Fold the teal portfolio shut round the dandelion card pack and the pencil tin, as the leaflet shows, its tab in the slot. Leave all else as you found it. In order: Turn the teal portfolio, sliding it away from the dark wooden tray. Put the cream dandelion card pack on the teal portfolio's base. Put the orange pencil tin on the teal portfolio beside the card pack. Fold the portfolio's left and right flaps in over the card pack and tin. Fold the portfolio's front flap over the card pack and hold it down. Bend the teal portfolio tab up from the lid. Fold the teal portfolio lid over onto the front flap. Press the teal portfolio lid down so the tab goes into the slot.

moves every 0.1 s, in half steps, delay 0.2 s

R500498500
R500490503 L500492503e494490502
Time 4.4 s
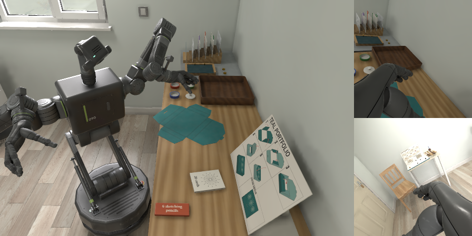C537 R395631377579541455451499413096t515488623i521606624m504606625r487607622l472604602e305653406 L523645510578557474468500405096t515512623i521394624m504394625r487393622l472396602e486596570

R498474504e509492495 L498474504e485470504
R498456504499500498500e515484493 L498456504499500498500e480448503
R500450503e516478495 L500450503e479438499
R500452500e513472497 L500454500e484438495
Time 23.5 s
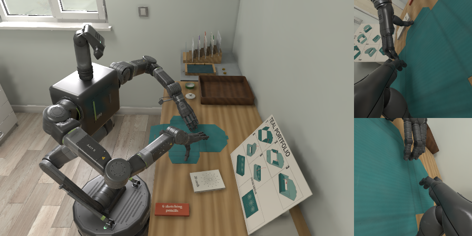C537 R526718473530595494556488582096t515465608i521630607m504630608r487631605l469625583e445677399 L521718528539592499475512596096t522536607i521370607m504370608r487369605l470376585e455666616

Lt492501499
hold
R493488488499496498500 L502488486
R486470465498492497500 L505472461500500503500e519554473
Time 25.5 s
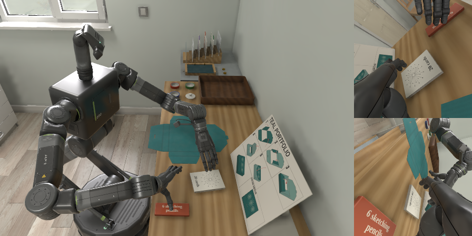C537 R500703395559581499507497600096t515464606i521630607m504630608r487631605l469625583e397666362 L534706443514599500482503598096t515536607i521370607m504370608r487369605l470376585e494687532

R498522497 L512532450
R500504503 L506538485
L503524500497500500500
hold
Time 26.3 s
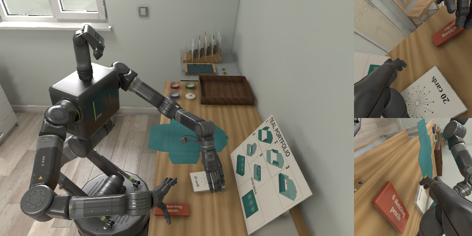C537 R497710388562579499502499600096t515464606i521630607m504630608r487631605l469625583e394668362 L538712423509600499484502599096t515536607i521370607m504370608r487369605l470376585e492680512

R498498504 L499498506
R499496506 L499498508
hold
hold
R500498503
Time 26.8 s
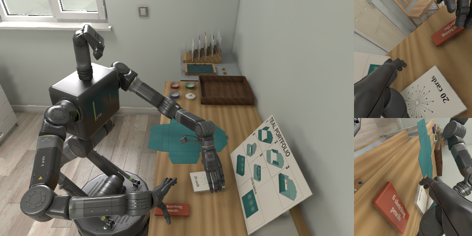C537 R497710388561579499502499600096t515464606i521630607m504630608r487631605l469625583e394668362 L538713424509600499484502599096t515536607i521370607m504370608r487369605l470376585e492680513

hold
Lt500498502i500503502m500501502r500501501l501502503
L498508501t500493507i500508507m500507507r500507506l502507508
L497520502t500488510i500513510m500512510r500512510l502511511
L495528504t500489508i500512509m500513509r500512509l501511510
L497522502t500491506i500513509m500513509r500512509l501511509
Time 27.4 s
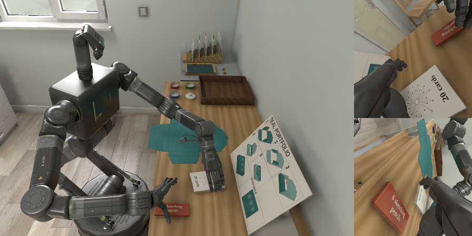C537 R498710388561579499502499600096t515464606i521630607m504630608r487631605l469625583e394668362 L538713424509600499484502599096t515534609i521373609m504371610r487371606l470378587e492680513

L498518501i500512508m500512508r500512508l500510508
L498512501t500496502i500512507m500512506r500512506l500510507
L498506504t500497501i500514504m500513503r500513504l500510506
Lt500495502i500513502m500513501r500512501l501509504
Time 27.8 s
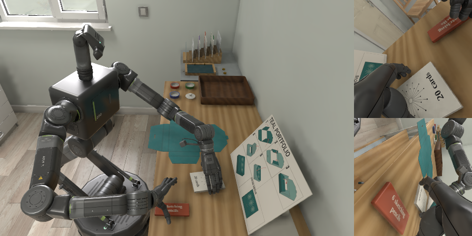C537 R498710388561579499502499600096t515464606i521630607m504630608r487631605l469625583e394668362 L538718424509600499484502599096t515522618i521388621m504387622r487386618l472392600e491683513

Lt500492504m500511501r500511500l501504502
Lt500502499i500497499r500505500l500503501
Lt500504497m500506500r500500501
Lt500491502i500505501m500503500r500502501l500502501
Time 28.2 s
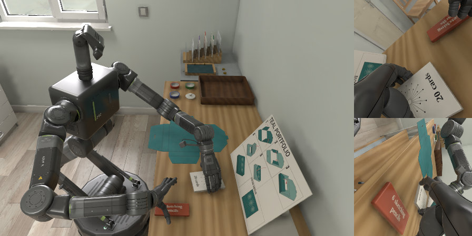C537 R497710388561579499502499600096t515464606i521630607m504630608r487631605l469625583e394668362 L537719424509600498484503599096t515519620i521401625m504400625r487401621l473404606e491683513

Lt500481506i500513502m500505501
Lt500474507i500516502m500507501
Lm500508501r500503500
L500502503t500478505r500504500
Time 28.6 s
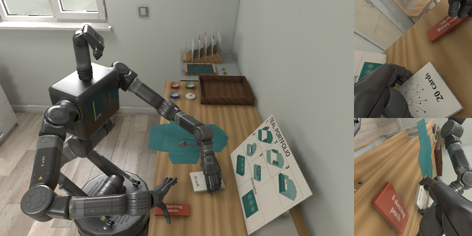C537 R497710388561579499502499600096t515464606i521630607m504630608r487631605l469625583e394668362 L538719424509600498484503599096t515518620i521401625m504401625r487402622l472405607e491683513

L500480503t500480504m500509500
L500452503r500505501
L498448501
L497468502t497481503i500514502r501506501
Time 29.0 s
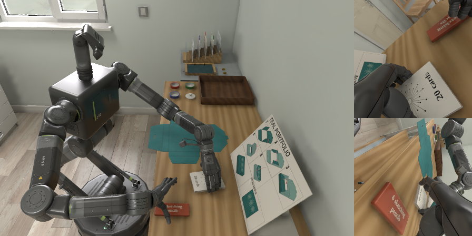C537 R498710388561579499502499600096t515464606i521630607m504630608r487631605l469625583e394668362 L537718424509600500484502599096t516516622i521400625m504401625r487401621l472405607e491682513

hold
hold
Lt496483503i500515502m501511500
hold
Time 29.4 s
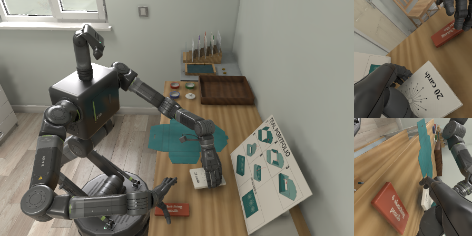C537 R498709388562579499502499600096t515464606i521630607m504630608r487631605l469625583e394668362 L537711424509600499484502599096t517515622i521400625m504400625r487401622l472405607e492680513

L498496501
L497496500t495483503m500510501
hold
hold
